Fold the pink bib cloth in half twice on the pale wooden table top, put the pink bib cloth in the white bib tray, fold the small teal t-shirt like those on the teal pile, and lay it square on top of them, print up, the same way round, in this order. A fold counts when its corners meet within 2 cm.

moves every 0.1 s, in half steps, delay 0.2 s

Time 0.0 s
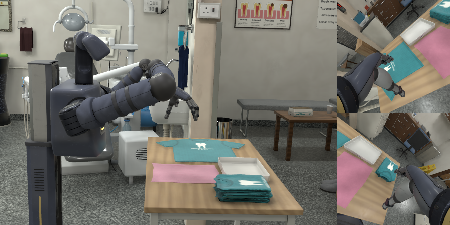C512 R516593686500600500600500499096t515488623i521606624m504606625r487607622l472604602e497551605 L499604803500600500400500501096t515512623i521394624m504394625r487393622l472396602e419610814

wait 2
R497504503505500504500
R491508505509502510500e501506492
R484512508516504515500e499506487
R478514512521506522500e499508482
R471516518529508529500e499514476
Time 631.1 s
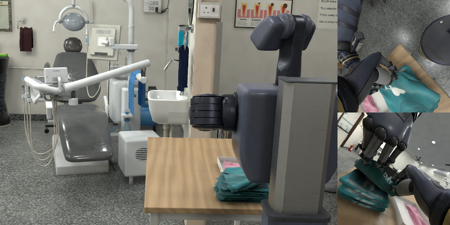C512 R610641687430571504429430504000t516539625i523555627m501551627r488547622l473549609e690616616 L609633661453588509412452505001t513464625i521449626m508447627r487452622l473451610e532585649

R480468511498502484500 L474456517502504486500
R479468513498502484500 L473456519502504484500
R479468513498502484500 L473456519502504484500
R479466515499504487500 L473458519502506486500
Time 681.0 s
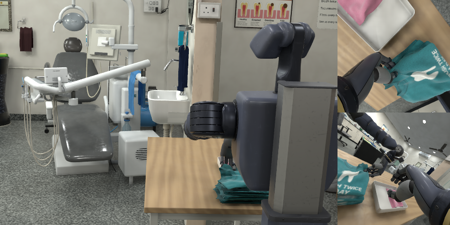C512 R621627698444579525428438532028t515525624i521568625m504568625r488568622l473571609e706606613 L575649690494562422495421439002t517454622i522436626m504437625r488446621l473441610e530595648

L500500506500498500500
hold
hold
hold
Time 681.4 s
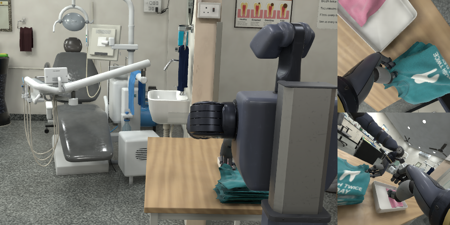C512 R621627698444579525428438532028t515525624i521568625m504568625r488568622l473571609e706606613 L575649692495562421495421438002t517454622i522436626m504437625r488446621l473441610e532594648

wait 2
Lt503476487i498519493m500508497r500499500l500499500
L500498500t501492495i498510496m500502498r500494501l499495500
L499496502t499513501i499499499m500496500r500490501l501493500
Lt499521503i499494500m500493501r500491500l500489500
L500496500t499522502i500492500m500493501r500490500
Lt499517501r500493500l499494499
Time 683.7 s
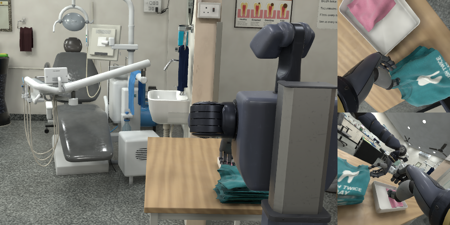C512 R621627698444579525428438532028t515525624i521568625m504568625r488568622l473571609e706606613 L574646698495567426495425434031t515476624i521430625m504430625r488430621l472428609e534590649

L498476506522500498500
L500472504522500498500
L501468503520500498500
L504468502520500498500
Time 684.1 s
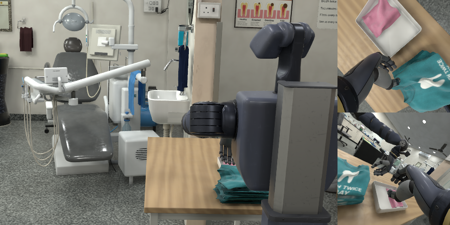C512 R621627698444579525428438532028t515525624i521568625m504568625r488568622l473571609e706606613 L574641700495578438495438422031t515476624i521430625m504430625r488430621l472428609e525591649

L504470502520500498500
L502472501516500498500
L500478500511500500500
L501484498509500499500
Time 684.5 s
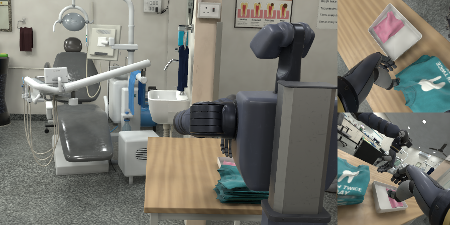C512 R621627698444579525428438532028t515525624i521568625m504568625r488568622l473571609e706606613 L575634701497587450494450414031t515476624i521430625m504430625r488430621l472428609e518590648

L501492498
L500498500
hold
hold
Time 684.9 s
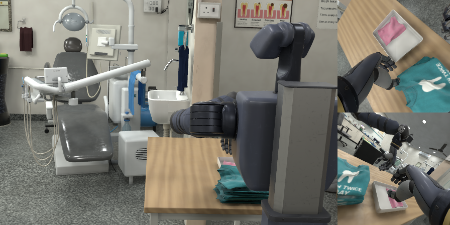C512 R621627698444579525428438532028t515525624i521568625m504568625r488568622l473571609e706606613 L575632701497589454494453412031t515476624i521430625m504430625r488430621l472428609e516590648

hold
hold
R500494500 L500496500e497488501
R500482500e500482500 L500482500e497476501
R500466500e500466500 L498466499e500466500
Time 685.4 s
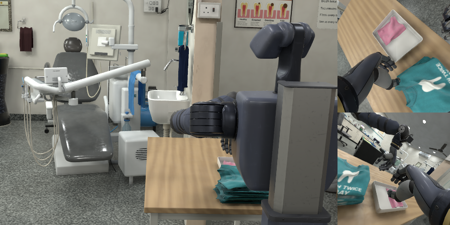C512 R621627698444579525428438532028t515525624i521568625m504568625r488568622l473571609e706606613 L575632701497588453493453412031t515476624i521430625m504430625r488430621l472428609e516589648

R499454497e500456500 L501454498e500456500
R499448497e502452501 L501448498e500452500
R500450500e502454501 L500448500e499454502
R500458500e500460500 L500456500e500458500
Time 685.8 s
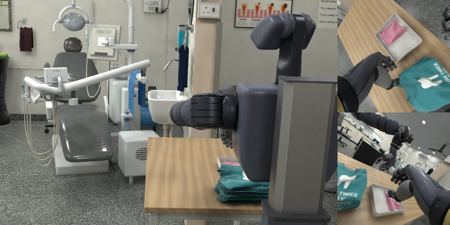C512 R621617698444579525428438532028t515525624i521568625m504568625r488568622l473571609e706597613 L575622701497588453493453412031t515476624i521430625m504430625r488430621l472428609e516579648

R500468500e498464499 L500468500e500464500
R500482500e498476499 L500484500e501476498
hold
hold
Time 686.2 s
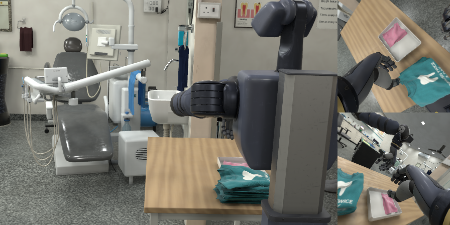C512 R621610698444579525428438532028t515525624i521568625m504568625r488568622l473571609e706589613 L575615701497588454493453412031t515476624i521430625m504430625r488430621l472428609e516572648

hold
hold
R494500498499500497500t500497501i500503501m500502500r500503500l500503500 L498498488503500499500t500502500i500498500m500498500r500498500l500498500
R488504497498498495500t500492501i500508501m500508500r500508500l500508500 L496500477506500500500t500507500i500493500m500492500r500492500l501493500
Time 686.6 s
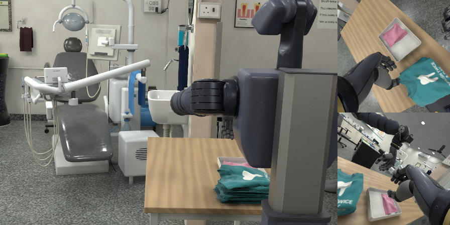C512 R621610698444579525428438532028t515525624i521568625m504568625r488568622l473571609e706589613 L575615701497588453493453412031t515476624i521430625m504430625r488430621l472428609e516572648

R482508497498498495500i500507500r500508500 L491504464509500499500r500493500
R478510495497498492500t500495500 L490506455512500498500m500495500l500495500
R470514494496496490500 L490506446513500499500
R466516493495496487500i500501500 L490508440515502500500
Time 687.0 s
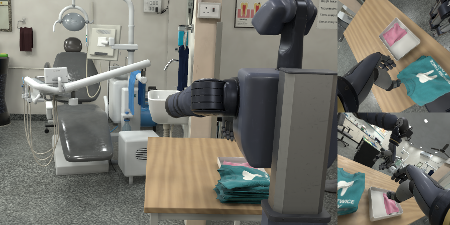C512 R618612698447582523425443532042t515518625i521575626m504576626r488576622l473578610e705588615 L574616694498592460493460409044t515483624i521423625m504423625r487423621l473421609e508575645

R464518492495496487500 L489512442518502499500
R462518493495496485500 L490514444516500498500
R460520492495496485500 L491516447515500500500
R462518493495496487500 L493516449515502500500
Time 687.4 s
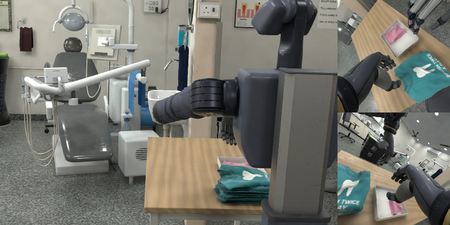C512 R610617696455588518418452531044t515518625i521576626m504576626r488577622l473578609e701586621 L572619682498596472492472404045t515483624i521423625m504423625r487422621l472420609e498580639

R462520493495496487500e480488528 L493518454516502498500e470512477
R460522492495496487500e476488531 L493518458516500498500e472510478
R457522493495494487500 L494520461515500500500
R457522493495494485500 L494522463513500499500
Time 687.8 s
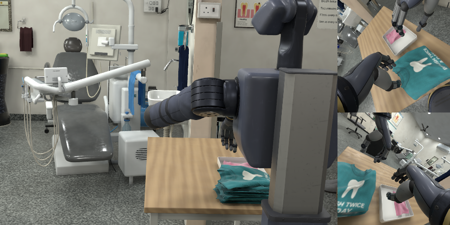C512 R601621694464592512413462531044t515518625i521576626m504576626r488577622l473578609e696584627 L570622672499599485492485401045t515483624i521423625m504423625r487422621l472420609e491583634

R455522493496496483500 L494524467513500499500
R454524490496496483500 L494528467513500499500
R452524491496494483500 L495530470513500499500
R452526491496494483500 L495532470513500499500
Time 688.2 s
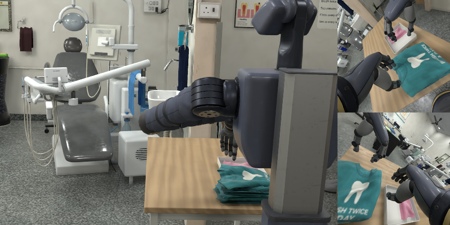C512 R592627692475597508408474528044t515518625i521576626m504576626r488577622l473578609e688583635 L569628665500600496492496400045t515483624i521423625m504423625r487422621l472420609e487588629

R451526493496494483500 L496536472513500499500
R452528491496496483500 L496536477513500499500
R454524492497496486500e451492525 L498534480513500499500
R460522492498496488500 L498530484512500498500
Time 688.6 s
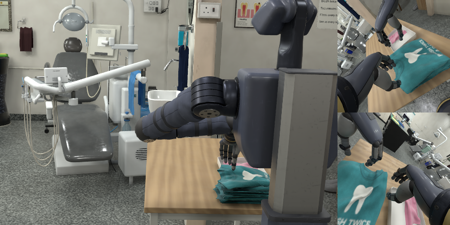C512 R582633690488599503404487525044t515518625i521576626m504576626r488577622l473578609e677583641 L568636659501600507491507401045t515483624i521423625m504423625r487422621l472420609e485593623

R470516494499496491500 L498522488509500499500
R480512496499498493500 L499516493
R490504498 L501508498503500499500
hold
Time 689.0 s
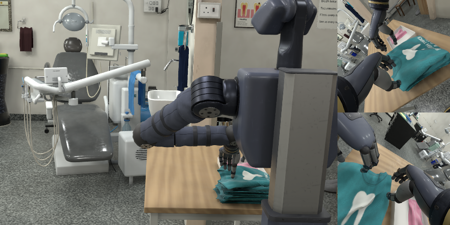C512 R575637689495600501403495522044t515518625i521576626m504576626r488577622l473578609e669582645 L568641657501599513492513401045t515483624i521423625m504423625r487422621l472420609e484596620

L501500498
R500500500
hold
R498504499
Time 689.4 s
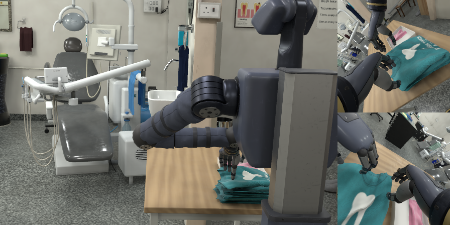C512 R575637689495600501403495523044t515518625i521576626m504576626r488577622l473578609e668582645 L568641657502599514492514401045t515483624i521423625m504423625r487422621l472420609e484597619

R499506497 L500500500
R500510496
R499514493
R499518493
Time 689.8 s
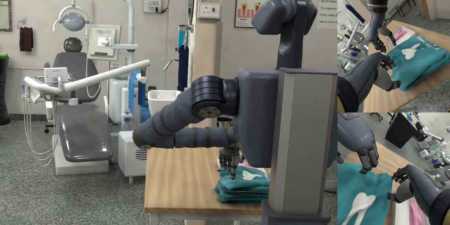C512 R574639689495600501403495523044t515518625i521576626m504576626r488577622l473578609e668583645 L568641657502599514492514401045t515483624i521423625m504423625r487422621l472420609e484597619

R499518493
R500520496
R499520497
R500520500
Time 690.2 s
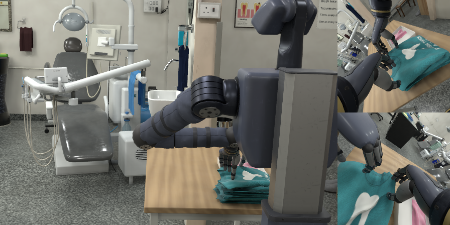C512 R574643687495600501403495523044t515518625i521576626m504576626r488577622l473578609e668585644 L568641657502599514492514401045t515483624i521423625m504423625r487422621l472420609e484597619

R500520500
R500518500
R500516500
R500514500
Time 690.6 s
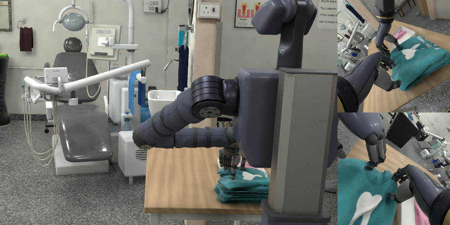C512 R574647687495600501403495523044t515518625i521576626m504576626r488577622l473578609e667587643 L568641657502599514492514401045t515483624i521423625m504423625r487422621l472420609e484597619

R500510500
hold
R502502501
hold
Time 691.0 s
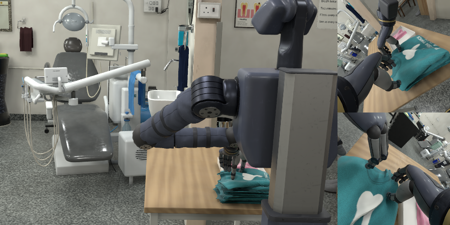C512 R574649687495600501403495523044t515518625i521576626m504576625r488577622l473578609e666588643 L568641657502599514492514401045t515483624i521423625m504423625r487422621l472420609e484597619

hold
R500502500t501499500 L500504500
L500510500
R500504500 L500518500e501500503
R500504500i501500500 L503522499e502502501
R500506500 L503526499
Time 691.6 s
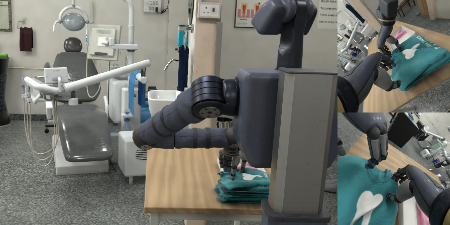C512 R574649687495600501403495523044t515518624i521576626m504576625r488577622l473578609e667588643 L568643657502599514492514401045t515483624i521423625m504423625r487422621l472420609e484597619

R500506500 L503530497
R501506498 L503528499
R500506500 L501524498
R500506500t500499500 L500518500
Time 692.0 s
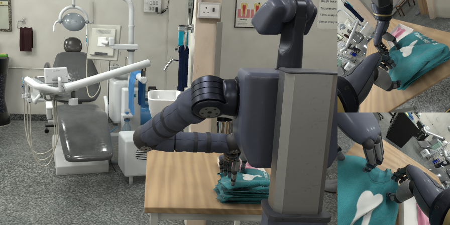C512 R574650688495600501403495523044t515518624i522576626m504576625r488577622l473578609e666588643 L568649656502599514492514401045t515483624i521423625m504423625r487422621l472420609e485599618

Ri499500500 L500512500
R501506498 L500508500
Rt499499500
Lt501501501
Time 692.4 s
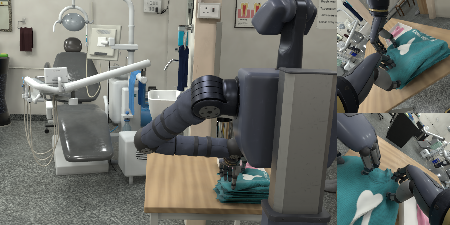C512 R574650687495600502403495523044t515517624i521576625m504576625r488577622l473578609e666589642 L569652656502599514492514401045t514483624i521423625m504423625r487422621l472420609e485600617

hold
Lt501497501i500504500m500504500r500504500l500506500
Lt501495500i500505500m500505500r500505500
Rt500499500 Lm500505500l500506500
L498508504t501495500i500505500m500505500r500505500l500506500
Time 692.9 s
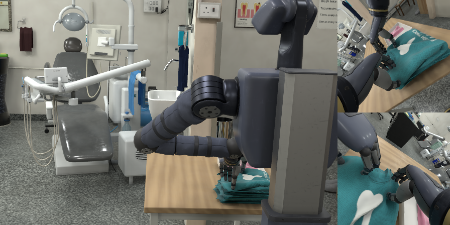C512 R574650687495600502403495523044t515517624i521576625m504576625r488577622l473578609e666589642 L569651656502599514491514401041t514482625i521426625m504426625r487425621l472425609e485600617

Ri501500499 Li500505500m500505500r500505500l500506500
Lt501500500i500505500m500505500r500505500l500505500
Li500505500m500506500r500505500l500505500
Rt501499500 Li500505500m500506500r500505500l500505500
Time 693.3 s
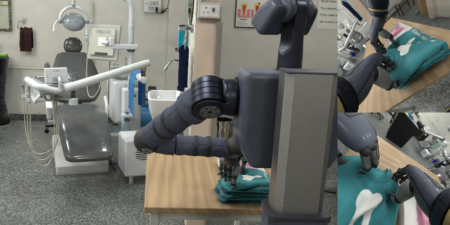C512 R574650687495600502403495523044t515517624i521576625m504576625r488577622l473578609e666589642 L569651656502599514491514401035t514481625i521431625m504431626r488431621l472432609e485600617

Ri500500501 Li500505500m500506500r500505500l501505500
Li500505500m500506500r500505500l501505500
Li500506500m500506499r500505500l500505500
Rt500499501 Li500506500m500506499r500505500l500504500
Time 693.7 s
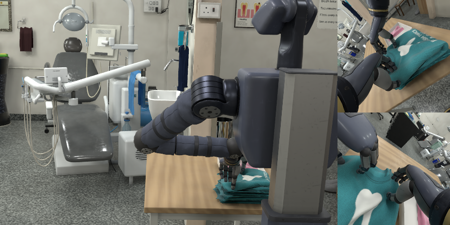C512 R574650687495600502403495523044t515517624i521576625m504576625r488577622l473578609e666589642 L569651656502599514491514401031t514483624i521436626m504438626r488437621l473437609e485600617

Ri499500500 Li500506500m500506499r500505500l500504500
Li500507500m500506500r500505500l500504500
Li500507499m500505500r500505500l500504500
Li500508499m500506500r500505500l500505500
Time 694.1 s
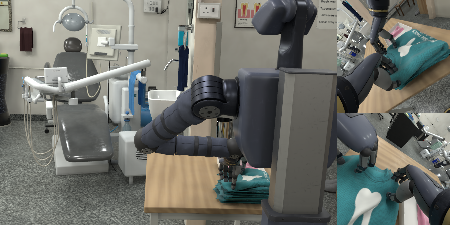C512 R574650687495600502403495523044t515518625i521576625m504576625r488577622l473578609e666589642 L569651657502599514491514401025t514483624i521442626m504444626r487443622l472443609e485600617

Li500508499m500506499r500505500l500505500
L498508499i500507499m500507499r500505500l500505500
Lt501492500i499503499m500502499r500505500l500504500
Ri501500500 Lt502478496i499509496m500505497
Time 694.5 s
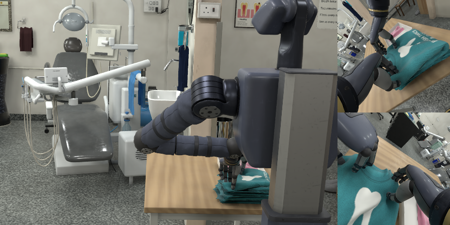C512 R574650687495600502403495523044t515518625i521576625m504576625r488577622l473578609e666589642 L569651657502599514492514401019t514483625i522449626m504449626r487449622l472449609e485600617

Rt500499500 Lt504465490i498515493m501508495
Lt505460485i498520490m501511494
Lt504466486m501511495
L498506499i498520490m501511495
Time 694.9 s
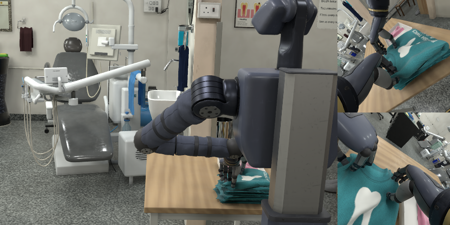C512 R574650687495600501403495523044t515518625i521576625m504576625r488577622l473578609e666589642 L569652657502599514492514401004t515470623i520452625m504451624r487453622l472451609e485600617

Lt504466486m502512495
L497506501t505465485i498521489
Rt500498500
L499506502
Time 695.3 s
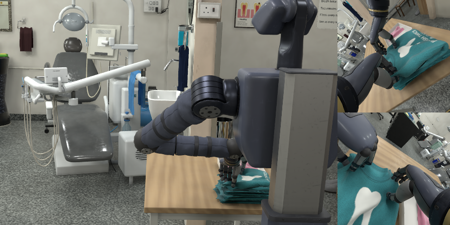C512 R574650687495600502403495523044t515518625i521576625m504576625r488577622l473578609e666589642 L569651657502599514491515401003t515470623i521452625m505452626r487453622l472451609e485600617

hold
Ri499500501 L499506502
hold
Ri499500500
L499506502
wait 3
Rt500499500i501500500
hold
hold
Rt499499500 L499502502502500501500
L499498502506500500500
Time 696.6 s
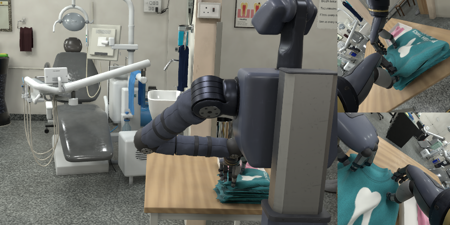C512 R574650687495600502403495523044t515517624i521576625m504576625r488577622l473578609e666589642 L569651657502599514491514401003t515470624i521452625m505452626r487453622l472451609e485600617

L498492499513500499500
L499486497518500499500
L501482498520500499500e498504495
L500482500522500498500e498502495
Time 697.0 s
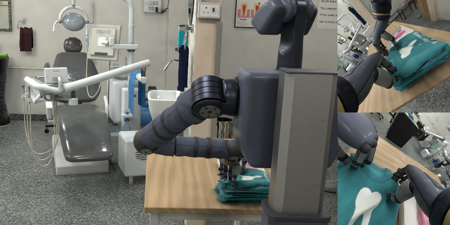C512 R574651687495600501403495523044t515517624i521576625m504576625r488577622l473578609e666589642 L569649657502597523491523403003t515469623i521452625m505452626r487453622l472451609e484601616

L500484500523500496500e497506490
Ri500501500 L500488500523500496500e498510488
L500494500524500499500e501512487
L499500502526498500500t504465485
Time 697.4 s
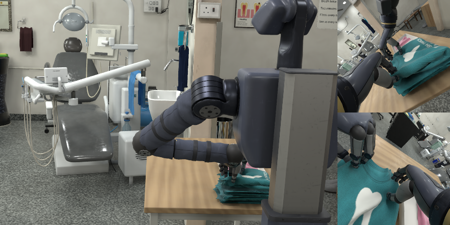C512 R574651687495600501403495523044t515517624i521576625m504576625r488577622l473578609e666589643 L569646658504592540492540409003t516469623i521451625m505452626r487453622l472451609e484602614

L501502503527498498500
L500502504525500497500
Rt500499500 L498502506525500497500
Ri500499500 L498502506527498498500e507512494
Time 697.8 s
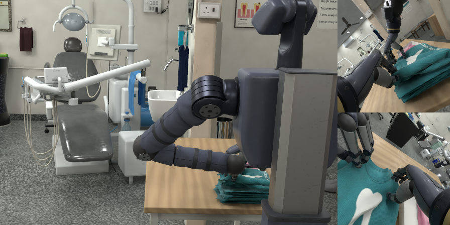C512 R574651687495600501403495523044t515517624i521577625m504576625r488577622l473578609e666589642 L569645659505582557493557418002t516468624i521451625m505451627r487453622l472451609e485605611

L500502506527498498500
L500504506527500498500t504466484
Rt500500501 L501504503527500498500
Ri499500500 L502504501525498497500m500513492
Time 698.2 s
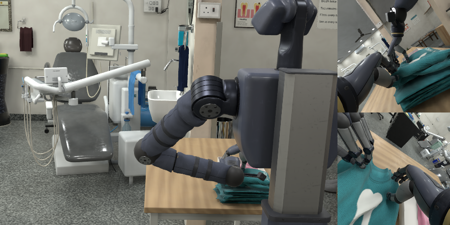C512 R574651687495600501403495523044t515517624i521576625m504576625r488577622l473578609e666589643 L568645661505569572495572431002t516468623i521450626m505451627r487453622l472451609e486608609

L500508500522498498500
L499514497522498500500e518514499
L500520494520498499500
L499522493518498499500
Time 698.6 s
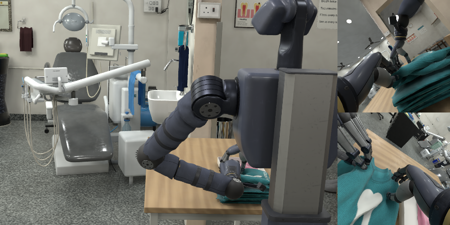C512 R574650687495600501403495523044t515518625i520576625m504576625r488577622l473578609e666589643 L569646661505555584496584445002t516467623i521450626m504451627r487453622l472451609e490612608

Rt501499500i501499500 L497518490513498499500
L498510488509498499500
L500506485
Rt500499500 L500504485500498500500
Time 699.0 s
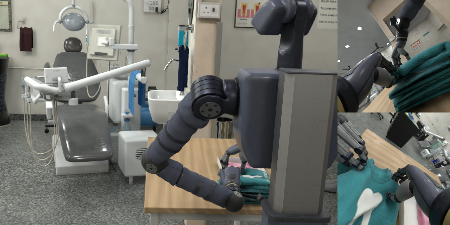C512 R574650687495600501403495523044t515518625i521576625m504576625r488577622l473578609e666589643 L568649658505545589498589455002t516467623i521450626m504451627r487453622l472451609e493615606

Rt500499499 L498502484
L498502484500498500500
L498502488
L499500491
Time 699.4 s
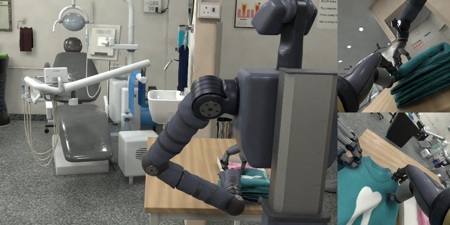C512 R574651687495600501403495523044t515517624i521576625m504576625r488577622l473578609e666589643 L568650655504545589498589455002t516467623i521450626m504451627r487453622l472451609e493616604

L500500496
hold
hold
Rt500500501
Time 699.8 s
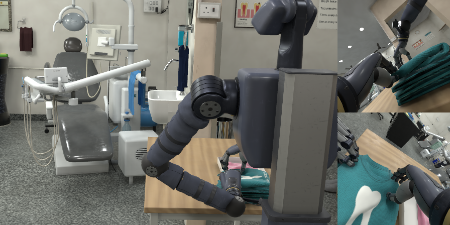C512 R574651687495600501403495523044t515517624i521576625m504576625r488577622l473578609e666589643 L568650654503545589498589455002t516467623i521450626m504451627r487453622l472451609e493616603

Lt504467486
L500498500t502475491i498514493m501506495r500496500l500496501
Ri499500499 Lt500491498i500498499m500492500r500490500l499489501
Rt499499500 L500496500t500503501i501488500m500491498r500485501l500484500
L500496500t501506501i503488499m500486498r500490500l500489500
L500496500t500508501i502488499m500489498r500492500l501494499
Ri500500501 L500496500t500504501i501494500m500493500r500495499l501496500
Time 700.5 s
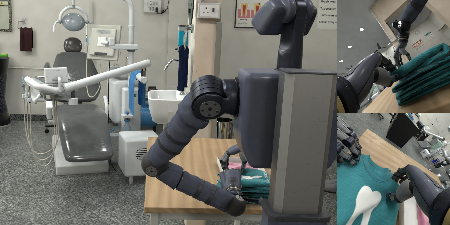C512 R574651687495600501403495523044t515517624i520576625m504576625r488577622l473578609e666589643 L568649653503545589498589455012t515468624i521440625m504441625r487440622l472437610e492616603

Lt500501500i500499500m500499500
Ri501500501 Lr500498500l500497500
Ri501499500 Lm500501500
hold
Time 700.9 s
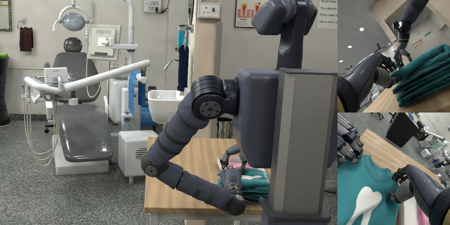C512 R574651687495600501403495523044t515517624i521576625m504576625r488577622l473578609e666589643 L568648653503545589498589455021t515471624i521435625m504435625r487435622l472433609e492616603

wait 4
Rt500499500 L502502501
hold
hold
hold
L500500496
Rt500500501 L499500491
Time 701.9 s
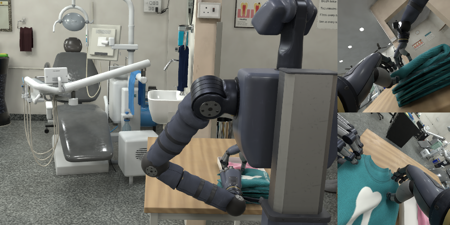C512 R574651687495600501403495523044t515517624i521576625m504576625r488577622l473578609e666589643 L568649653503545589498589455021t515471624i521435625m504435625r487435622l472433609e493616603

L499498487
Ri500500501 L499496482
L500496478
Rt500499500 L500494478497500501500
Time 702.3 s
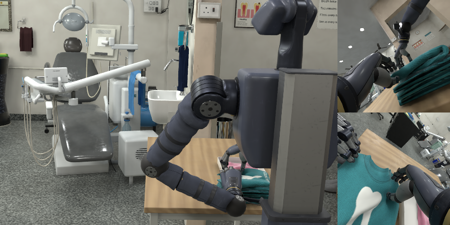C512 R574650687495600501403495523044t515518625i521576625m504576625r488577622l473578609e666589643 L568648650503545589498589455021t515471624i521435625m504435625r487435622l472433609e492616602

Ri499500500 L499490482489500500500e487500479
L499486487480500501500e480496479
Ri500500499 L501484487476500501500
L499482491474500500500
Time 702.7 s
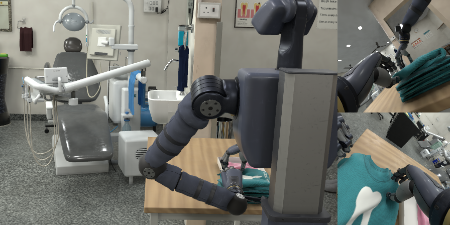C512 R574650687495600501403495523044t515518625i521576626m504576625r488577622l473578609e666589643 L568646646503552585498585448021t515471624i521435625m504435625r487435622l472433609e489616598

Rt500499499 L500480494476500501500
L500480496480500501500
L499486497485500500500
L500490500489500500500
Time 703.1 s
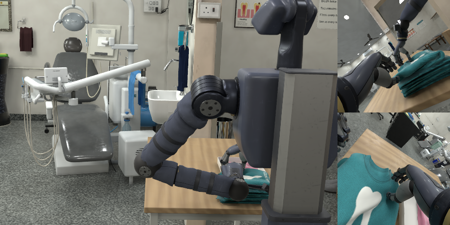C512 R574651687495600501403495523044t515517624i521576625m504576625r488577622l473578609e666589642 L568643644503567574498574433021t515471624i521435625m504435625r487435622l472433609e486614598

R500504500
L500498500
hold
Rt500499501
